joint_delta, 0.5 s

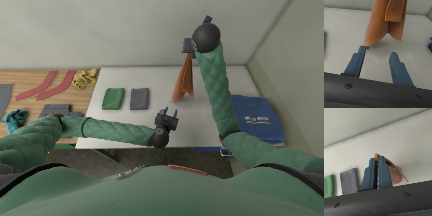R joints 27 14 -22 135 6 -112 33, 686 -138 1289, 71 0 -70, -6 -100 -6, 4. L joints 41 33 -97 133 -31 -83 82, 499 -51 1047, 88 -31 -37, -33 -94 0, 44. Torso joints 931. Base. Head 0 58. Camera 131 1 1675, 52 0 -85, 0 -100 0

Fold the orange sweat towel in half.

R480440536498450494604502 L511504498508510502500500 B500500500 E500500
